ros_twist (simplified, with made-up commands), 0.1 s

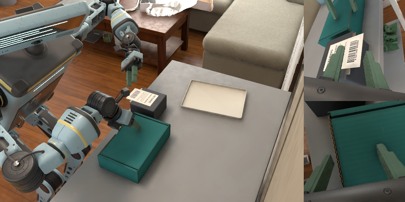R 504 39 74, 14 50 -86, 99 -1 16, 71. L 398 242 107, 45 -81 -38, -64 1 -77, 32. Base. Camera 1009 -694 949, -37 67 -65, 88 47 -2

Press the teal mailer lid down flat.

right_twist: {linear: {x: 0.000, y: 0.000, z: 0.000}, angular: {x: 0.00, y: 0.00, z: 0.00}}
right_gripper: {position: 0.071}
left_twist: {linear: {x: 0.000, y: 0.000, z: 0.000}, angular: {x: 0.00, y: 0.00, z: 0.00}}
left_gripper: {position: 0.032}
cmd_vel: {linear: {x: 0.000, y: 0.000}, angular: {z: 0.00}}
